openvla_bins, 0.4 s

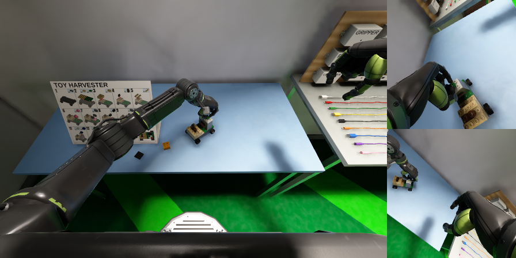R 357 -104 378, 0 59 81, -17 -79 58, 27, tips 15 17 124, 15 76 125, 6 43 74, -10 41 66, -21 39 60. L 68 -54 730, -3 60 80, -86 40 -33, 3, tips 18 -33 106, 19 -59 108, 6 -45 63, -10 -43 56, -22 -42 51. Base. Head 0 54. Camera 1419, 0 -59 -81

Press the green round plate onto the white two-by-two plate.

128 128 128 128 128 128 73 128 128 128 128 128 128 128 128 128 128 128 128 128 128 128 124 131 125 128 128 128 0 128 129 129 128 128 128 128 128 128 128 128 128 128 128 128 128 128 128 128 128
